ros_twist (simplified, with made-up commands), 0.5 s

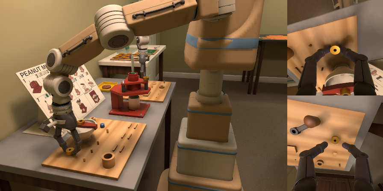R 409 -371 66, 0 0 -100, 10 -100 0, 38, tips 0 -28 146, 0 27 147. L 474 421 32, 0 0 -100, 98 -21 0, 22, tips 0 20 146, 0 -19 147. Base. Camera 64 969 478, 23 -90 -37, -97 -24 -2

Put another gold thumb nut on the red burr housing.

right_twist: {linear: {x: 0.000, y: 0.000, z: 0.000}, angular: {x: 0.00, y: 0.00, z: 0.00}}
right_gripper: {position: 0.039}
right_thumb: {thumb_x: 0.000, thumb_y: 0.000, thumb_z: 0.000}
right_index: {index_x: 0.000, index_y: 0.000, index_z: 0.000}
left_twist: {linear: {x: 0.001, y: 0.001, z: 0.041}, angular: {x: 0.00, y: 0.00, z: 0.00}}
left_gripper: {position: 0.005}
left_thumb: {thumb_x: 0.000, thumb_y: -0.014, thumb_z: -0.003}
left_index: {index_x: 0.000, index_y: 0.018, index_z: -0.008}
cmd_vel: {linear: {x: 0.000, y: 0.000}, angular: {z: 0.000}}
